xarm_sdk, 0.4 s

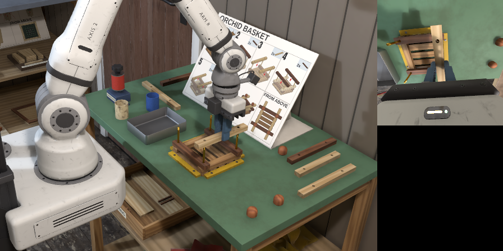R 442 -129 106, -1 0 -100, 0 -100 0, 19. Base. Camera -320 -975 828, 52 68 -53, 81 -59 3
arm.set_servo_cartesian([441.9, -128.7, 106.3, -180.0, 0.3, 0.2])
arm.set_gripper_position(145)
base.move(0.0, 0.0, 0.0)

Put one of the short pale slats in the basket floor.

arm.set_servo_cartesian([442.2, -128.5, 77.1, -180.0, 0.2, 0.2])
arm.set_gripper_position(11)
base.move(0.1, 0.0, 0.0)
